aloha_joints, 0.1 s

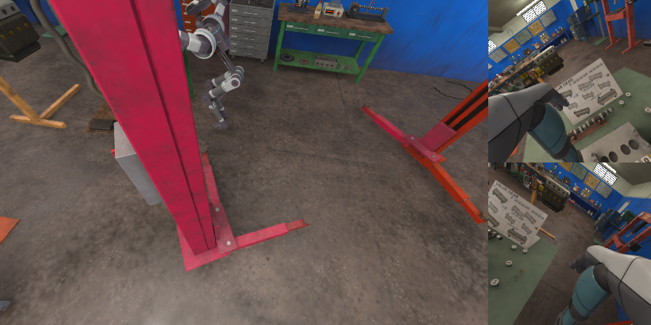R joints 40 96 30 101 94 -86 14, 606 -592 359, 0 0 -100, 100 0 0, 119, tips 21 -14 152, 30 130 154, 6 130 155. L joints 151 29 -76 106 82 -100 75, 678 -20 394, 0 0 -100, -100 0 0, 119, tips 21 14 152, 30 -130 154, 6 -130 154. Torso joints 287. Base. Camera -544 2110 1148, 5 -60 -80, -99 -16 6
[2.643, 0.505, -1.335, 1.843, 1.440, -1.750, 1.308, 1.00, 0.021, 0.014, 0.152, 0.030, -0.130, 0.154, 0.006, -0.130, 0.154, 0.699, 1.673, 0.521, 1.767, 1.644, -1.503, 0.247, 1.00, 0.021, -0.014, 0.152, 0.030, 0.130, 0.154, 0.006, 0.130, 0.155, 0.287, 0.000, 0.000, 0.000]

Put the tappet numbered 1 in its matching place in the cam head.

[2.645, 0.505, -1.334, 1.846, 1.440, -1.751, 1.310, 1.00, 0.021, 0.014, 0.152, 0.030, -0.130, 0.154, 0.006, -0.130, 0.154, 0.704, 1.668, 0.522, 1.770, 1.641, -1.507, 0.248, 1.00, 0.021, -0.014, 0.152, 0.030, 0.130, 0.154, 0.006, 0.130, 0.155, 0.287, 0.018, -0.001, 0.010]
